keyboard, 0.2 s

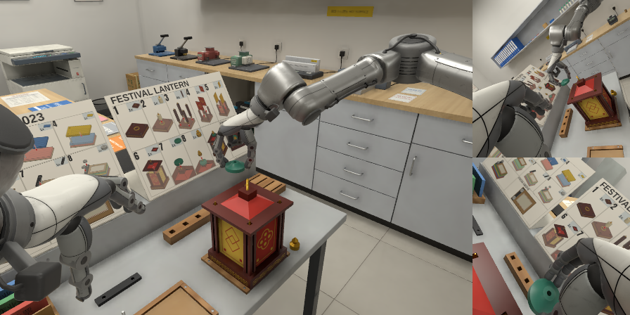R -9 370 712, -1 100 0, -96 -1 29, 45, tips 13 19 134, 26 81 136, 7 79 135, -11 46 62. L -165 280 312, 8 94 33, -22 34 -91, 104, tips 9 10 133, 25 -112 135, 6 -113 135, -11 -113 131. Base. Camera 584, -1 45 89, 100 2 0

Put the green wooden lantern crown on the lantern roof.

R> d8 r30 s34 e4 x15
